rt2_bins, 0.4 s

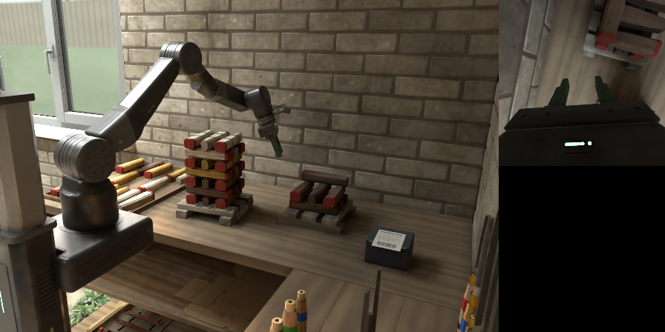R 763 -243 202, 14 -35 -93, -93 -37 0, 47. Base. Camera -689 -893 625, 84 45 -29, 48 -88 1

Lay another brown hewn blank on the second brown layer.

0 132 203 118 125 126 161 146 128 128 128
